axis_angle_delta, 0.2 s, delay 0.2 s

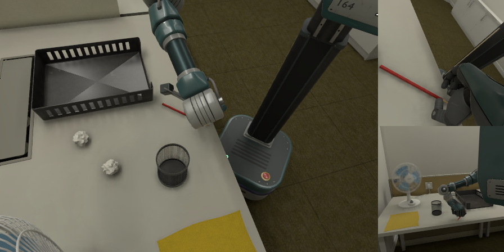R 332 -232 23, 0 -11 -99, -100 -1 0, 11, tips 17 28 107, 17 66 107, 6 44 74, -10 40 66, -22 39 60. Camera 726 -104 614, -50 -20 -84, -48 88 7

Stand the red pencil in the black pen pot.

position: 0.0 -0.1 -2.9; rotation: 0.04 0.48 0.88 0.4; gripper: 0.4; thumb: 0.0 0.5 0.0; index: 0.0 -0.5 0.0; middle: 0.0 0.0 0.0; ring: 0.0 0.0 0.0; little: 0.0 0.0 0.0
